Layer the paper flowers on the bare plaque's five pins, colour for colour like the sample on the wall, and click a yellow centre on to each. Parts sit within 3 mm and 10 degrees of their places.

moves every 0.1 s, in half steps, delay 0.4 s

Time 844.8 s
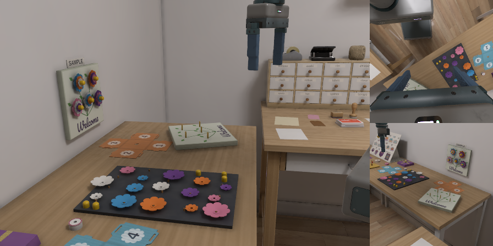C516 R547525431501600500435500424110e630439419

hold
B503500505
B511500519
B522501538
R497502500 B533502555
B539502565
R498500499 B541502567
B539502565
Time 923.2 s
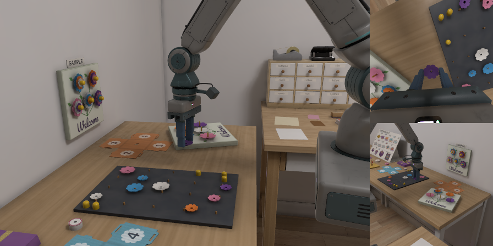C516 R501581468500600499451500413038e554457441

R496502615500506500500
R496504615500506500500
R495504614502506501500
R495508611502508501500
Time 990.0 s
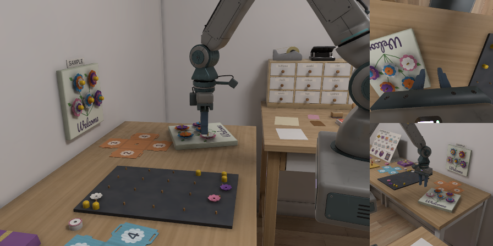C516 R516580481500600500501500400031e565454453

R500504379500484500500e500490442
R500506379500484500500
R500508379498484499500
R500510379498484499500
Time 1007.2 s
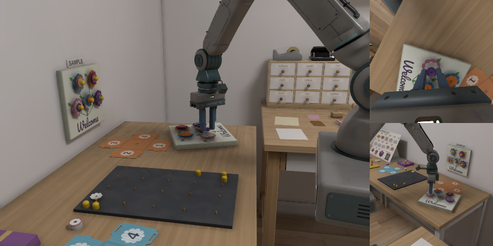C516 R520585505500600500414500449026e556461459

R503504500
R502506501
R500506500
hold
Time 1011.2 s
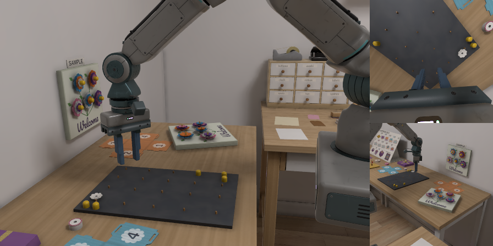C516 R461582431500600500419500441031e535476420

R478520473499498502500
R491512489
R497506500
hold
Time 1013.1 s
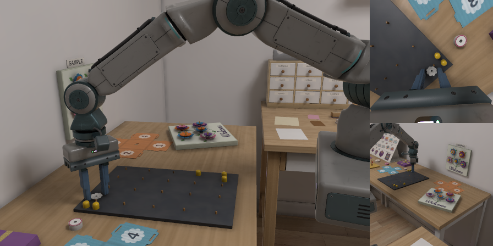C516 R449595415500600500420500440031e525493413

R500500500500500500497
hold
hold
hold
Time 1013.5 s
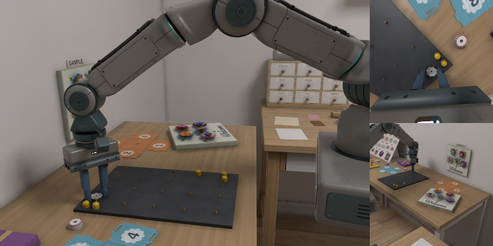C516 R449595415500600500420500440028e525493413

R500496500
R500492500
R500484500
R503476503
R510466513
R520460533500502500500
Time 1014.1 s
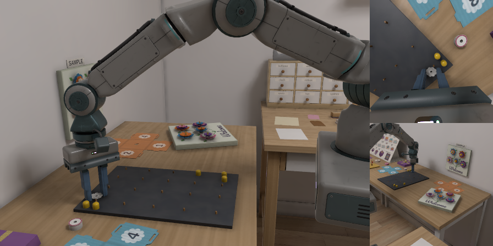C516 R449595415500600500420500440026e526492413

R535462561500504500500
R546466584500504500500e529446530
R555474599
R556480603500504500500
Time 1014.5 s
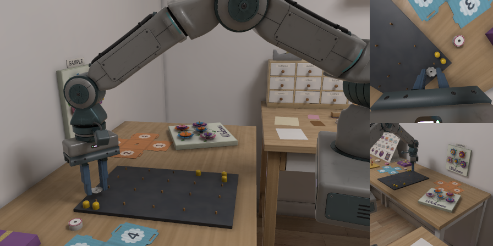C516 R450589416500600500420500440026e528487414

R558488605
R558490605
R558492605501502498500
R558492605501504498500
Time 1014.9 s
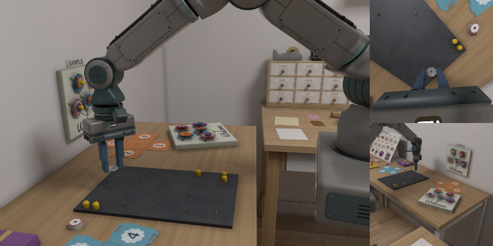C516 R459583434500600500418500442026e534477422

R559496603
R559498603500504500500
R558500605
R558500605500504500500
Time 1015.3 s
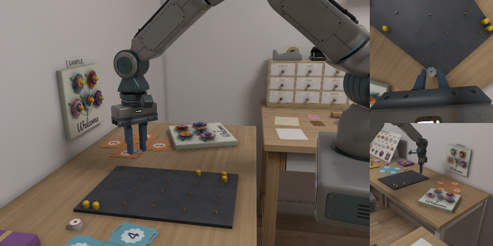C516 R471581455500600500417500444026e539470432

R558502605
R559504603501502498500
R559508603501502498500
R557510599500504500500
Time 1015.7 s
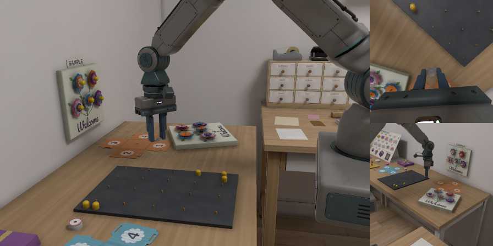C516 R483580476500600500416500446026e544467443

R546514584
R535516564
R520514535
R510510516
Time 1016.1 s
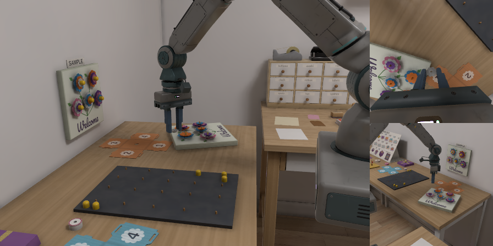C516 R495582497500600500415500447026e547467455

R502504504
hold
R499500502
hold
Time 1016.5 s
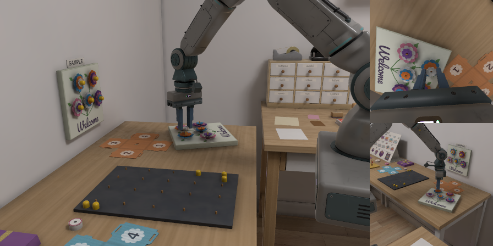C516 R501585509500600500415499448026e548469460

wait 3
R500504500
R498506499
R498508499
R498506499
R500506500
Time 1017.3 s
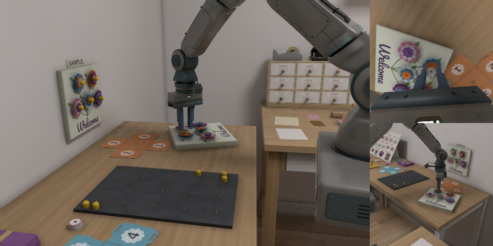C516 R501585509500600500415500448026e548469461

hold
R500504500
R500506500
hold
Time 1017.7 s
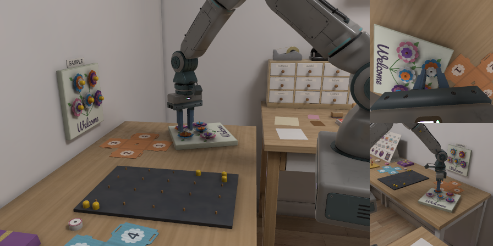C516 R501586509500600500415500448026e547470461

hold
hold
R500502500
R500506500
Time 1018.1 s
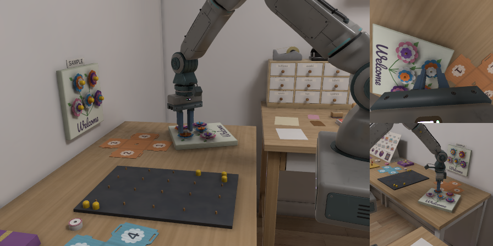C516 R501587509500600500415500448026e547470461

R500508500
R500506500500500500505
hold
hold
hold
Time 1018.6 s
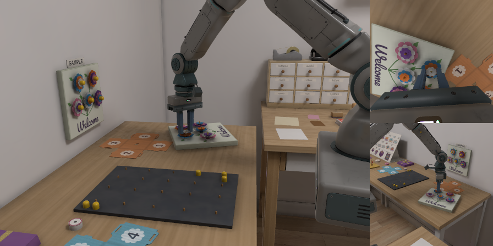C516 R501588509500600500415500448026e546471462

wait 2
R500488500
R501476496500498500497
R504468480500494500500
R506470456501488498497
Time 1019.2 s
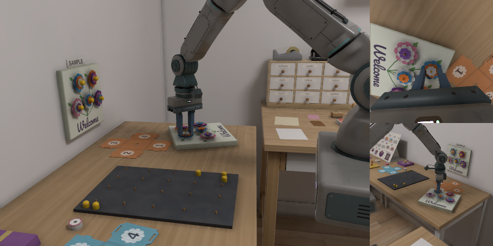C516 R501589509500600500415500448031e546471462

R508474426501484498500
R511482401500482500497
R513488390500482500500
R514494388498482499497
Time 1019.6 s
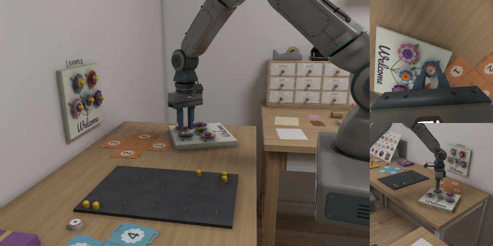C516 R501583505500600500417500445025e549467458

R512498387498482499500
R514502388500484500500
R512506387500484500500
R512510387498484499500
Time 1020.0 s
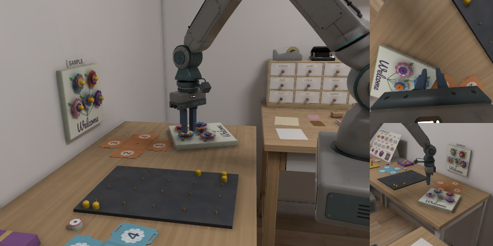C516 R504581484500600500424500434019e554459447

R513514390498484499500
R512520397500484500503
R509526416500488500500
R507528440500492500497
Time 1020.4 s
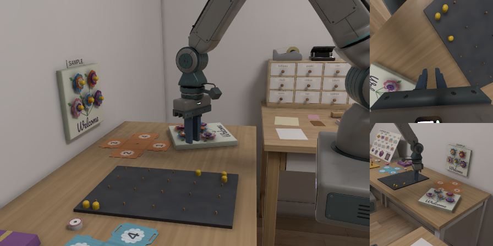C516 R507582461500600500433500426019e558455437

R503524469
R502516486
hold
hold
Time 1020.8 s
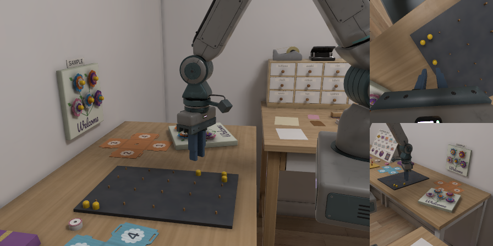C516 R509586444500600501439501421022e558454431

hold
hold
hold
hold
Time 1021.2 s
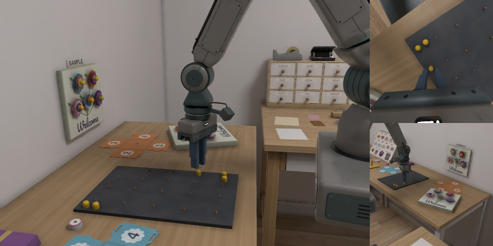C516 R509588441500600501440501420019e555456429

hold
R502504501
R500510503
R500512503
R499512502e490506497
R500514500e487508497
R500518500e486510501
R500518500e489510504
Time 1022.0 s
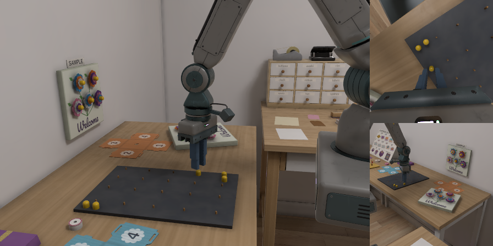C516 R509590442500600501440501420019e554457429

R500512500e492508501
R500506500e496504499
Re499500502
hold
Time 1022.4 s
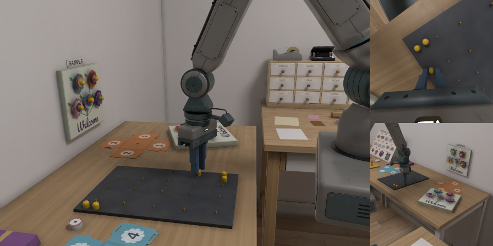C516 R509593442500600501440500420019e552458429

R500498500499500502481
hold
hold
hold
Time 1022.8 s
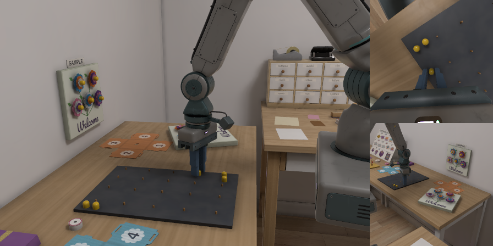C516 R509594442500600501440500420019e551459430

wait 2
R500488500
R502474501
R504460514
R507454535501502498500
R511458564
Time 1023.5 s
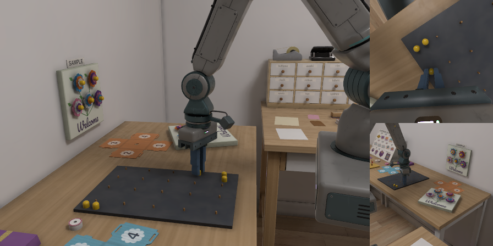C516 R509594442499600500440500420013e552459430

R515466587498504499500
R519476603498504499500
R518482608500504500500
R518488608
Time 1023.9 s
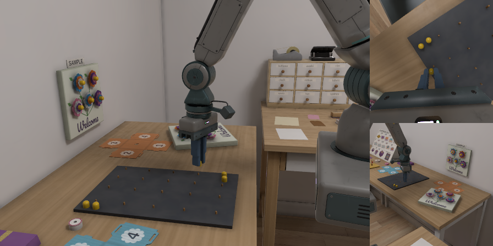C516 R510586446500600500439500421013e558454432

R520492609500504500500
R519498611
R518502608503504500500
R518504605
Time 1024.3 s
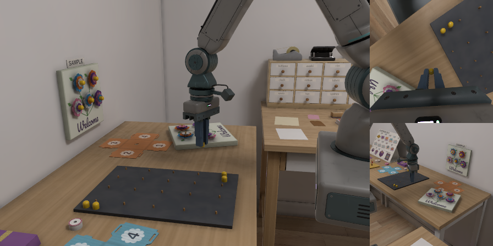C516 R513581464500600500437500422013e561453440

R518508599
R514512583500502500500
R510516559e487520531
R505514531
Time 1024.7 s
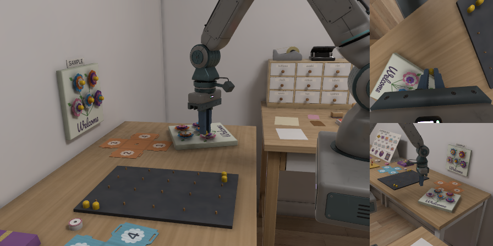C516 R517581489500600500435500424013e561456453

R504510514
hold
R499502502
R498500499
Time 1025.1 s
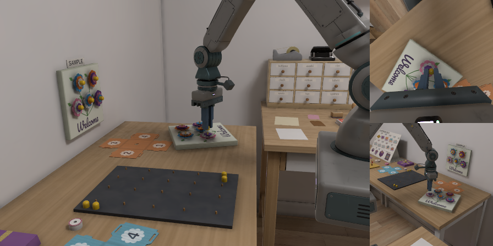C516 R520583504500600500435500424013e559460460

hold
hold
hold
hold
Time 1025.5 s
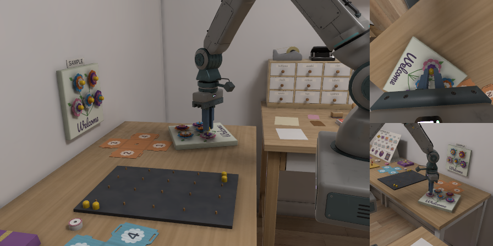C516 R520584505500600500435500424013e559460461

R500502500
R500504497
R500506497
R501506498
R500506500
R500506500
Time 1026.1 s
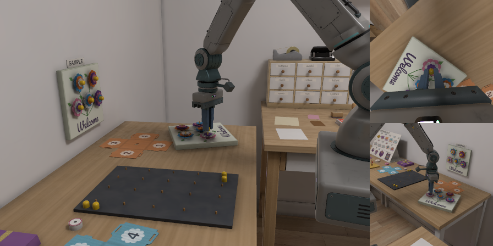C516 R520585505500600500435500424013e559460461

R500506500
R500506500
hold
hold
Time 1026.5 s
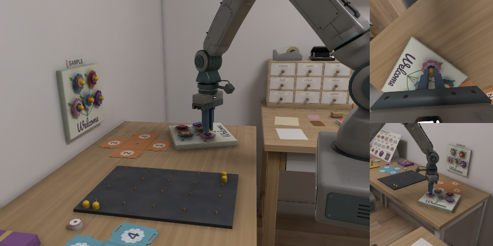C516 R520586505500600500435500424013e558461461

hold
R501506498
R501512498
R500514500
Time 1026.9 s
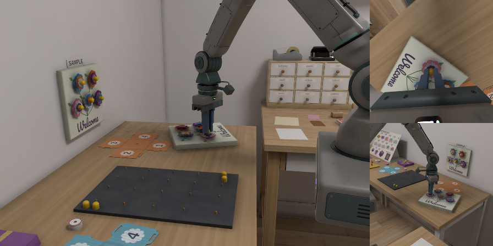C516 R520586505500600500435500424013e558461461

R501514498
R501516498
hold
hold
R501508498
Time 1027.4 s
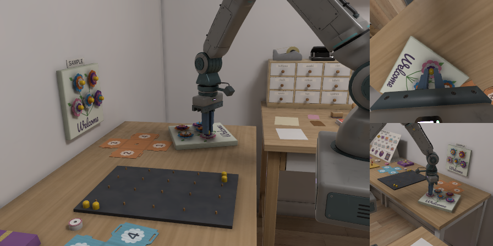C516 R520587505500600500435500424013e557462462

R501504498
R501500498
R501496498
hold
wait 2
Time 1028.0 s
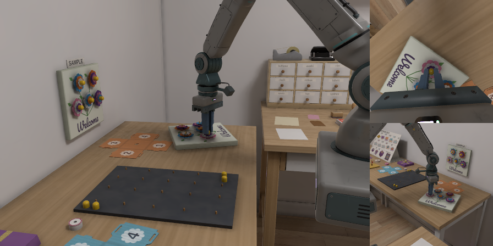C516 R520587505500600500435500424013e557461462

R500498500
R500498500500500500510
R500498500500500500508
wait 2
R500502500
